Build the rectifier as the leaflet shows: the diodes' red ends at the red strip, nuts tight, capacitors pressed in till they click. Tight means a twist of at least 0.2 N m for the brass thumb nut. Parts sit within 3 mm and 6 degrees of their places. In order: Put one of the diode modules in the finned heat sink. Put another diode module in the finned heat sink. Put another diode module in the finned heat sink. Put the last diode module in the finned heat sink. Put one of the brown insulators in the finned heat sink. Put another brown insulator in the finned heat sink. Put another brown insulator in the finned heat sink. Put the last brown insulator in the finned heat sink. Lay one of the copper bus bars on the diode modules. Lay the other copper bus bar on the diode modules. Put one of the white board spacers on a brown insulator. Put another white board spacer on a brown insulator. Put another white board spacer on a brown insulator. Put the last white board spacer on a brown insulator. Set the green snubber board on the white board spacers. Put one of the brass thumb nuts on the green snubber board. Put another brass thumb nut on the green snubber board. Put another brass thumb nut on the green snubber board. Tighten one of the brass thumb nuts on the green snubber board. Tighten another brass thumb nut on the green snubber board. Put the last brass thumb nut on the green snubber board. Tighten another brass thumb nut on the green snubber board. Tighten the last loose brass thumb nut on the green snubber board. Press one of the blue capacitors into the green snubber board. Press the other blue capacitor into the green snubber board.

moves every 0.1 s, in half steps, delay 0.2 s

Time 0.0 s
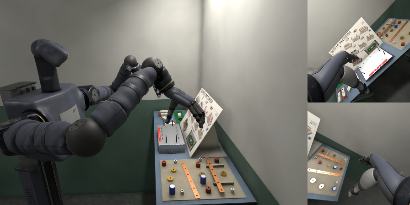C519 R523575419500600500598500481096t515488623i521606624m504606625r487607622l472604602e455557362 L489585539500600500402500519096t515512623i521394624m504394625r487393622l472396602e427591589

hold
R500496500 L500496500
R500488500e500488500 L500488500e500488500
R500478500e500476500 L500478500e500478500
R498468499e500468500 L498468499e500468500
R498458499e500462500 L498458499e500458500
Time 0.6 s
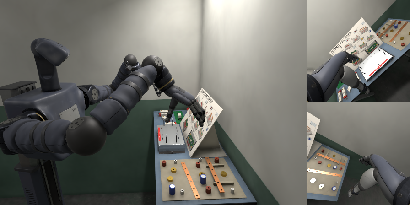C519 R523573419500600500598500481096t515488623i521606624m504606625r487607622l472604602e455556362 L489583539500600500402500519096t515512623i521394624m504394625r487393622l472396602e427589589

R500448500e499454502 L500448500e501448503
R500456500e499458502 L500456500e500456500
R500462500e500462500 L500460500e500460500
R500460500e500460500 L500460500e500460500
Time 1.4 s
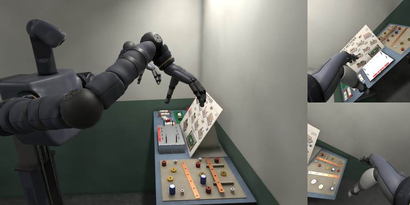C519 R523554419500600500598500481096t515488623i521606624m504606625r487607622l472604602e455539362 L489565539500600500402500519096t515512623i521394624m504394625r487393622l472396602e427571589

R500464500e500464500 L500464500e500466500
R500466500e500464500 L500466500e500468500
R500466500e501466498 L500466500e500466500
R500460500e500462500 L500460500e500460500
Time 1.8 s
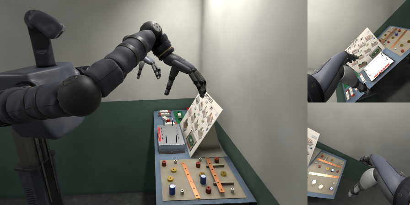C519 R523546419500600500598500481096t515488623i521606624m504606625r487607622l472604602e455531362 L489557539500600500402500519096t515512623i521394624m504394625r487393622l472396602e427563589

R500462500e500462500 L500462500e500462500
R498464499e501464498 L498464499e500466500
R498460499e501460498 L498460499e500462500
R501456498e500456500 L500456500e500456500
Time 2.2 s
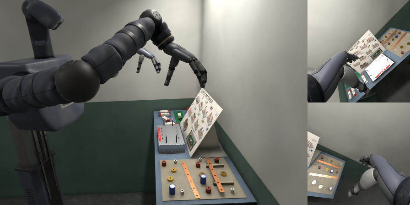C519 R523538419500600500598500481096t515488623i521606624m504606625r487607622l472604602e455523362 L489549539500600500402500519096t515512623i521394624m504394625r487393622l472396602e427555589

R501458498e500458500 L500458500e500458500
R500464500e501462498 L500464500e500464500
R500474500e499468497 L500474500e499476497
R500486500e499482497 L500484500e501486498
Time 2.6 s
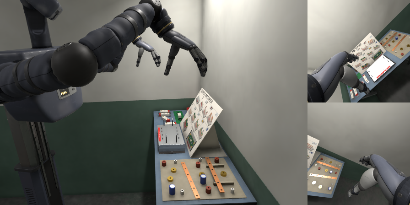C519 R523529419500600500598500481096t515488623i521606624m504606625r487607622l472604602e455514362 L489539539500600500402500519096t515512623i521394624m504394625r487393622l472396602e427546589

hold
hold
hold
hold
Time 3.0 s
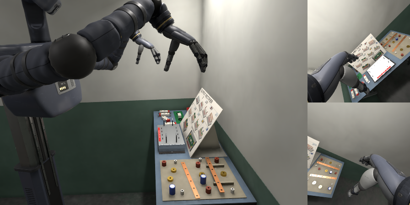C519 R523526419500600500598500481096t515488623i521606624m504606625r487607622l472604602e455509362 L489537539500600500402500519096t515512623i521394624m504394625r487393622l472396602e427542589

hold
L500500500
L503512499
L510534495499502502500
L519558494501504504500
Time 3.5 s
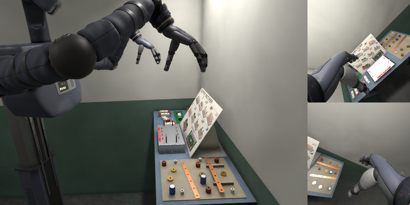C519 R523526419500600500598500481096t515488623i521606624m504606625r487607622l472604602e455509362 L489537539500600500402500519096t515512623i521394624m504394625r487393622l472396602e427542589

L523584489501504504500e498560480
L524608479501506504500e495582471
L519624469502510505500e489590464
L509636455503512503500e481596456
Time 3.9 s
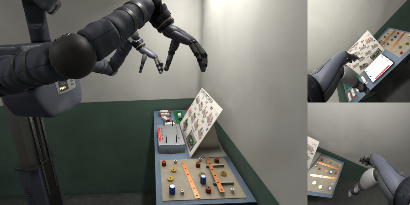C519 R523526419500600500598500481096t515488623i521606624m504606625r487607622l472604602e455509362 L493552537497600500403497522096t515512623i521394624m504394625r487393622l472396602e426551587

L498638438501514503500e474600447
L486634423500518500500e466598440
L475622413501520498500e460592433
L468604409499520497500e456580430
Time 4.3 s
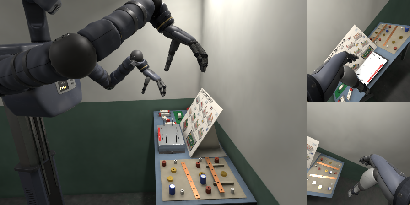C519 R523526419500600500598500481096t515488623i521606624m504606625r487607622l472604602e455509362 L495582526494600502405493532096t515512623i521394624m504394625r487393622l472396602e423572577

L465584410498518495500e456568430
L466566414498516495500e458556437
L468546426498514495500e464542445
L475528443498510495500e469530455
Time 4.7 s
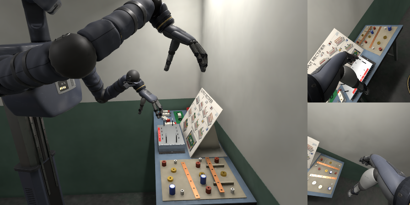C519 R523526419500600500598500481096t515488623i521606624m504606625r487607622l472604602e455509362 L488604506496600502411496545096t515512623i521394624m504394625r487393622l472396602e414590562

L483516463498506495500e478518471
L492508480e489508488
L498502495498502499500e497504497
Le500502500
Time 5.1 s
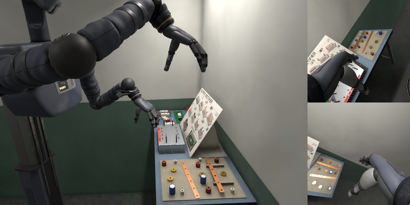C519 R523526419500600500598500481096t515488623i521606624m504606625r487607622l472604602e455509362 L483610494500600500414500551096t515512623i521394624m504394625r487393622l472396602e407597552

hold
hold
hold
R499504504502498501500
R499512515508496501500
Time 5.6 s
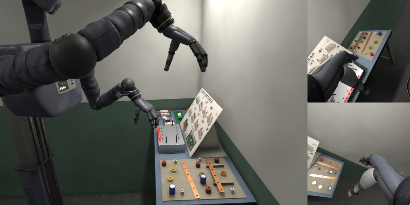C519 R523526419500600500598500481096t515488623i521606624m504606625r487607622l472604602e455509362 L483610494500600500415500552096t515512623i521394624m504394625r487393622l472396602e407598552

R500520525515494501500 L500500500
R499526534522492503500
R496532543528490505500
R492536554534490505500e501538492
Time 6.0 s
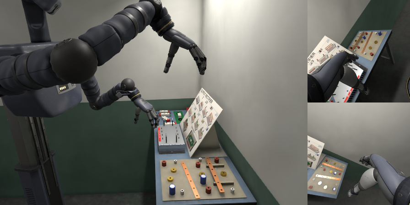C519 R523530424498599511599503485096t515488623i521606624m504606625r487607622l472604602e456513361 L483610494500600500415500552096t515512623i521394624m504394625r487393622l472396602e407598552

R487536563542490508500
R480532569549490511500
R475528574557490513500e495564490
R469518578564492516500e492566491
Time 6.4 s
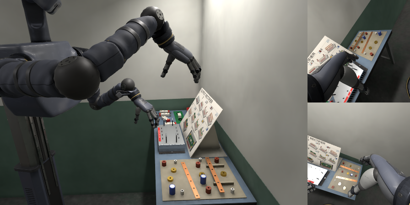C519 R520538439490591540599512496096t515488623i521606624m504606625r487607622l472604602e456524360 L483610494500600500415500552096t515512623i521394624m504394625r487393622l472396602e407597552

R463500578573496521500e488576492
R456480572582498526500e482584492
R456458559589502535500e477586494
R461436539595504543500e472586497
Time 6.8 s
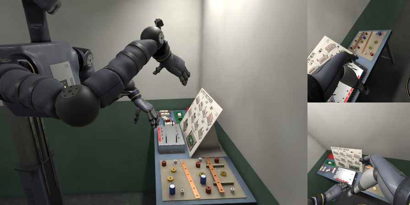C519 R511537458476554581596526511096t515488623i521606624m504606625r487607622l472604602e454540358 L483610494500600500415500552096t515512623i521394624m504394625r487393622l472396602e407597552

R468416514603506552500e465586497
R479402482608508560500e459586496
R494400445612508568500e453586501
R509410406614504573500e446586503
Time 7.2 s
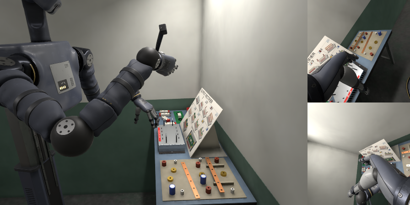C519 R504519463474484595585543531096t515488623i521606624m504606625r487607622l472604602e449554358 L483610494500600500415500552096t515512623i521394624m504394625r487393622l472396602e407597552

R525430373617502578500
R536462347618500581500
R541500330620498581500
R542540322621498580500
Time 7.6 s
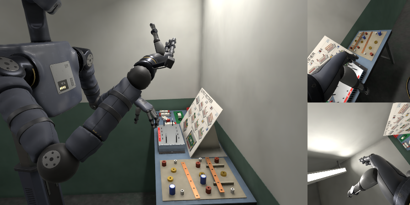C519 R509499438510412546560542568096t515488623i521606624m504606625r487607622l472604602e438572358 L483610494500600500415500552096t515512623i521394624m504394625r487393622l472396602e407597552

R535578326618500576500
R522614336617502572500
R506640352614504569500
R488658375611506566500
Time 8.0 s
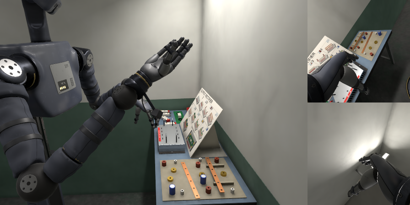C519 R519511397562429467546499589096t515488623i521606624m504606625r487607622l472604602e421586358 L483610494500600500415500552096t515512623i521394624m504394625r487393622l472396602e407597552

R467666400606510562500e419536514
R448668425601512558500e420528513
R432662445593516555500e421522513
R421650466586518553500e425516514
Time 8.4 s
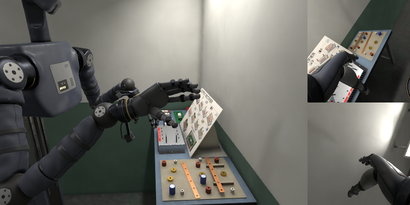C519 R515550370576509436561458567096t515488623i521606624m504606625r487607622l472604602e403596361 L483610494500600500415500552096t515512623i521394624m504394625r487393622l472396602e407597552

R410636484578520550500e430510512
R405620495570520549500e435506510
R403600505560520546500e442502508
R407584512553520542500e447500507
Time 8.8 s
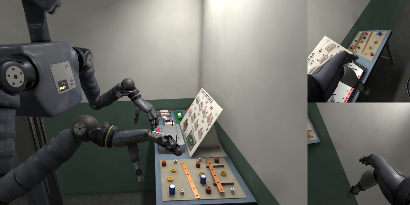C519 R496584364552572454585456528096t515488623i521606624m504606625r487607622l472604602e385599363 L483610494500600500415500552096t515512623i521394624m504394625r487393622l472396602e407597552

R410568516546520539500e453498507
R418554516539518535500e458496505
R429542516532514530500e465494503
R438530515525512526500e472494501
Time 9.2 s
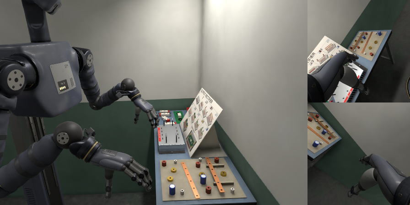C519 R472604368518597484598481499096t515488623i521606624m504606625r487607622l472604602e370599365 L483610494500600500415500552096t515512623i521394624m504394625r487393622l472396602e407597552

R451522513518510521500
R465514509512506515500
R479508505508504509500
R490504503
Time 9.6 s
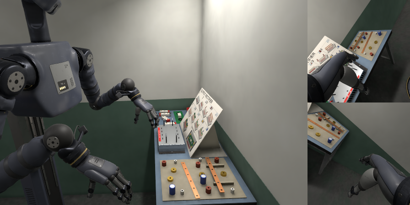C519 R461609371503600498599497491096t515488623i521606624m504606625r487607622l472604602e365598365 L483610494500600500415500552096t515512623i521394624m504394625r487393622l472396602e407597552

R497500501501500503500
R500500500
hold
hold
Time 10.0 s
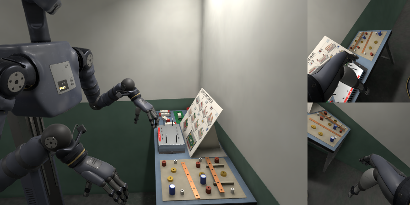C519 R459610372500600500599500489096t515488623i521606624m504606625r487607622l472604602e364598366 L483610494500600500415500552096t515512623i521394624m504394625r487393622l472396602e407597552

B500500502
B500500508
B500500517
B500500526
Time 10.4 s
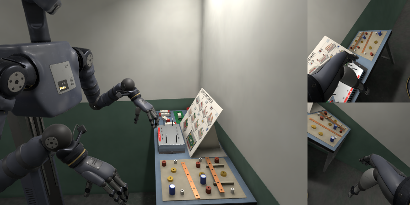C519 R460610372500600500600500490096t515488623i521606624m504606625r487607622l472604602e365598366 L483610495500600500414500551096t515512623i521394624m504394625r487393622l472396602e406597552

L499500502 B500500534
B500500542
L499500502 B500500549
R502500501 B500500555
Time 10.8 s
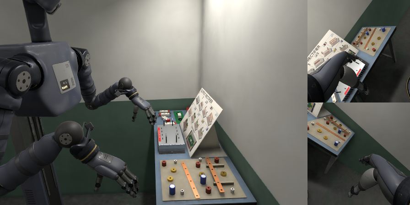C519 R468610381500600500600500500096t515488623i521606624m504606625r487607622l472604602e374598365 L479610506500600500409500542096t515512623i521394624m504394625r487393622l472396602e396597554

B500500560
B500500565
R499498502 L499500502 B500500570
B500500575
